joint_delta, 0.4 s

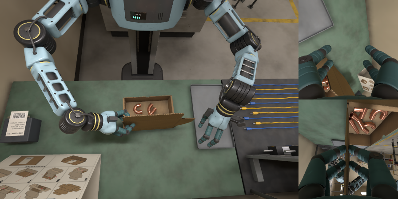R joints 89 39 -98 70 -39 63 7, 568 -84 178, -4 76 -64, -99 -11 -7, 0, tips 19 -9 127, 19 6 129, -19 7 125, -19 -11 128. L joints 62 46 -49 93 -117 77 13, 624 220 195, 50 -21 -84, 77 -32 55, 68, tips 19 42 131, 19 -42 131, -19 -42 131, -19 42 131. Torso joints 720. Base. Camera 667 -48 795, -31 7 -95, 4 100 6

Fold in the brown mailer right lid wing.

R500500500500500501499500t500520489i500463465m500472476r500531481 L502480487517479507530501i500500500m500499501r500501500 B500500500
